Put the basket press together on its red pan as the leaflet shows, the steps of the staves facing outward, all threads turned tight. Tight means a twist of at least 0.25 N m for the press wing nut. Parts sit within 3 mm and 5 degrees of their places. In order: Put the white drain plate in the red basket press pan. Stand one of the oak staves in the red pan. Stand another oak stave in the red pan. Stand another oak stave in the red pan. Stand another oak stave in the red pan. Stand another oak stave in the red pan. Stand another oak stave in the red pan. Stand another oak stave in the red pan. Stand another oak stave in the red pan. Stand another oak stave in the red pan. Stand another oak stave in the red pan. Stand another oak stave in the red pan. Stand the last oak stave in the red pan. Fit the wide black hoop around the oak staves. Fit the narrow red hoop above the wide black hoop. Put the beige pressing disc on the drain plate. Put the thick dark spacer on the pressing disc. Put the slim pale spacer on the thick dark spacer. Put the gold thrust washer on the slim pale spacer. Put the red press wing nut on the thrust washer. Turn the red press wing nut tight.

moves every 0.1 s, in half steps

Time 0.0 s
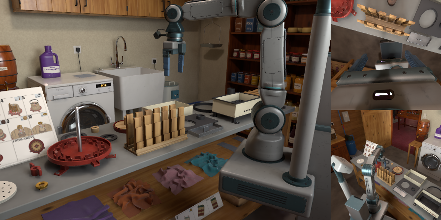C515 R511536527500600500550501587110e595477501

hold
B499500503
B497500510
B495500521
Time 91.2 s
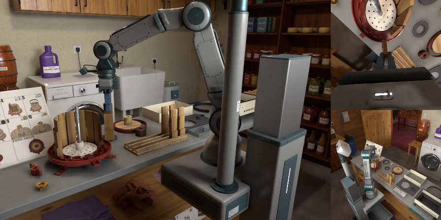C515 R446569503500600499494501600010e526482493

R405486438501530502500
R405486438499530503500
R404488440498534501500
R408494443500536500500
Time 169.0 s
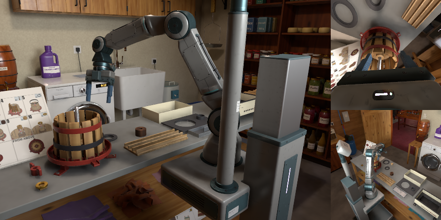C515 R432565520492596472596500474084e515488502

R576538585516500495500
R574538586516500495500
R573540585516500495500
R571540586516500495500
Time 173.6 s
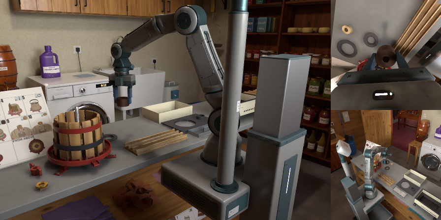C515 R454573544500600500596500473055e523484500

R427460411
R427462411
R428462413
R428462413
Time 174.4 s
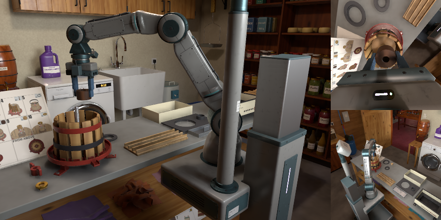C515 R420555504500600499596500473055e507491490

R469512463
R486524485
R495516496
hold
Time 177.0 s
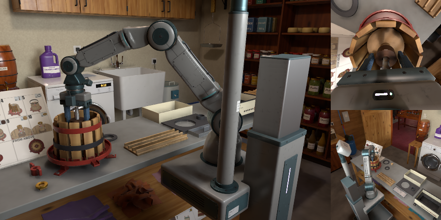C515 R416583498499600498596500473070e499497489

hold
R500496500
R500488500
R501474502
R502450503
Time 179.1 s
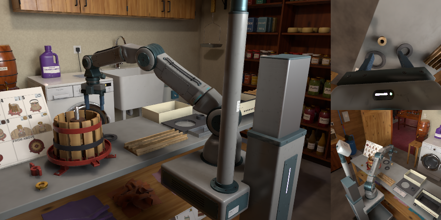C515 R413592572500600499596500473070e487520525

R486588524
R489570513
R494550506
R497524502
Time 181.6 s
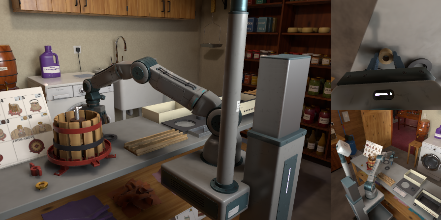C515 R411617576500600500597500474039e481533529

R504442495
R505418488
R507402477
R508398463
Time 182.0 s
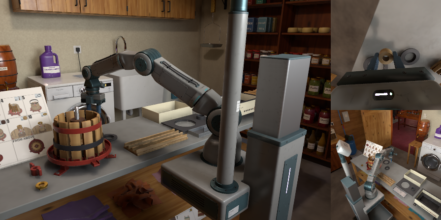C515 R412598572499600500597501474039e484524526

R507400449
R507408438
R506418424
R506430413
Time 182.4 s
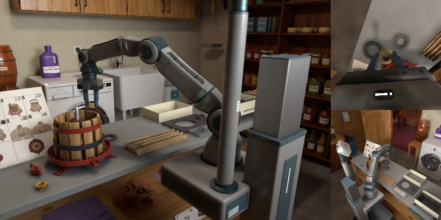C515 R414579557499600500597500474039e490511517

R506440404
R505450399
R503456396
R505458395
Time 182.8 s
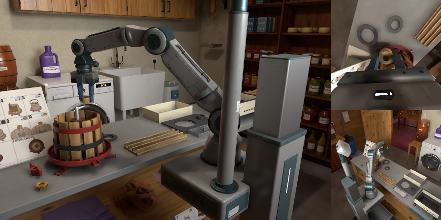C515 R415569537500600500597500474039e496501505

R505458395
R505458395
R504460393
R503462398
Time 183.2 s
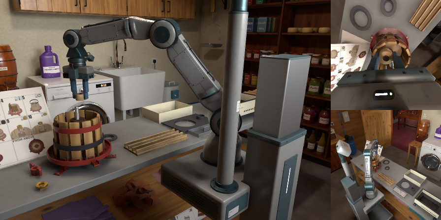C515 R416559511500600500597500474039e502495495

R503468407
R503486431
R503514461
R501524486
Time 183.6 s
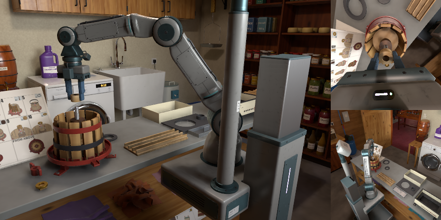C515 R417559498500600500597500474039e504494489

R500514496498500501500
hold
R501500502
hold
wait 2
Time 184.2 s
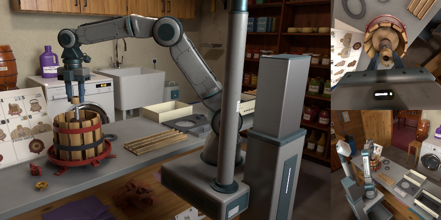C515 R417560498500600499597500474039e504493489

R498510501
R498520501
R500524500
R500524500
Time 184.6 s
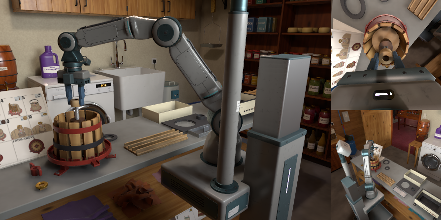C515 R416563498500600499597500474039e503494489

R500526500
R500530500
R503538501
R500544500
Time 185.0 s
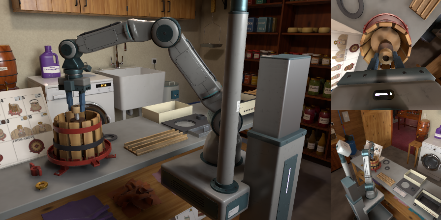C515 R416570498500600499597500474039e503495489

R500538500
R500524500
R500510500
hold
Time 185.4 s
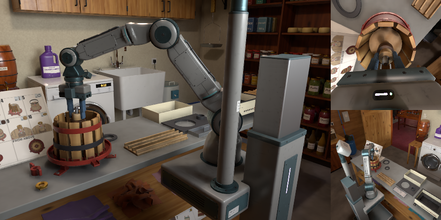C515 R416576498500600499597500474039e501495489

hold
R500500500498500501523
hold
R501500502500500500500
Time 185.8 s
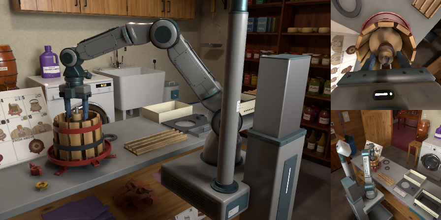C515 R416576498499600499597500474062e501495489

R500500500e498502492
R500494500
R500482500
R500462496
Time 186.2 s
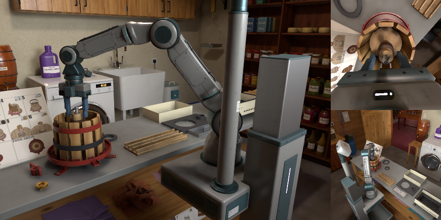C515 R416573498500600499597500474062e502495488

R498440485
R488444456
R477472421
R467504397
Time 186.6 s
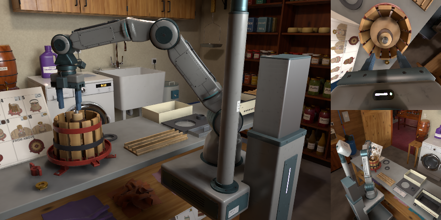C515 R413565486500600499597500474062e501496485

R466518388
R467528389
R466536392
R468550398500500500500
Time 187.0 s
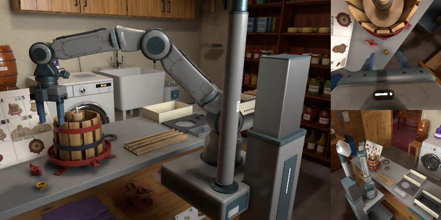C515 R405571462500600499597500474062e493503475

R474566409
R479584424
R483600443
R489606465
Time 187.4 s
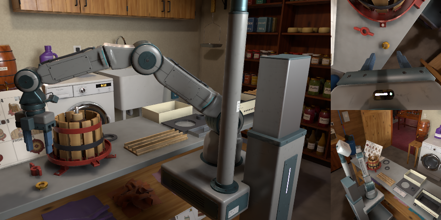C515 R401591446500600499597499474062e486514467

R494604482
R499588494
R499564498
R500538500
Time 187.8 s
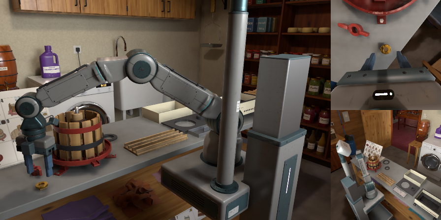C515 R400608445500600499596499474062e482520464

R501518502
hold
hold
hold
R500500500
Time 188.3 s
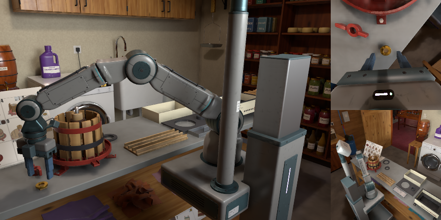C515 R400610445500600499596500474062e481521464

R500506500
R500516500
R500528500
R500540500
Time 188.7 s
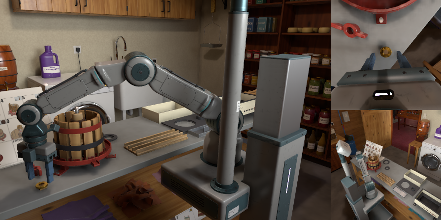C515 R400613445500600499596500474062e480522464

R501538502
R501522502
R500506500
hold
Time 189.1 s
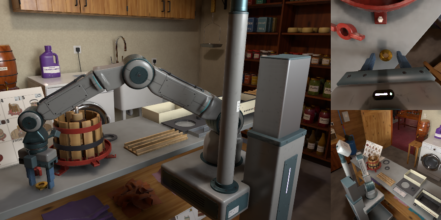C515 R400618445500600499596500474062e479525464

hold
hold
R500500500500500500460
R500500500500500500460
R501500502500500500460
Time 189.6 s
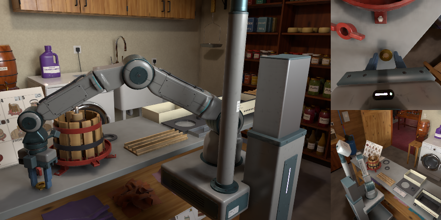C515 R400619445500600499596500474035e479525463

R503498501500500500465
hold
R500488500
R500474500
